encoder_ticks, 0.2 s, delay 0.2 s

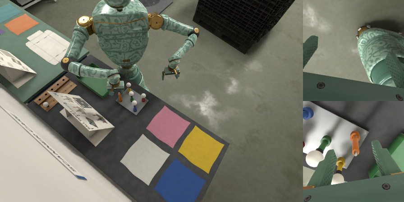R joints 86 27 -88 99 116 -108 112, 461 -92 184, 0 0 -100, -9 -100 0, 58. L joints 28 74 -45 128 95 -99 79, 322 340 100, 0 0 -100, 0 -100 0, 110. Torso joints 368. Base. Camera 1107 8 1227, -46 11 -88, 16 99 4
3028,2353,1048,3172,3366,814,3321,58,2368,2891,1533,3504,3133,918,2949,110,368,0,0,2048

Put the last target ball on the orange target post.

3027,2553,1030,3378,3364,837,3376,58,2368,2891,1533,3504,3133,917,2950,110,368,0,0,2048
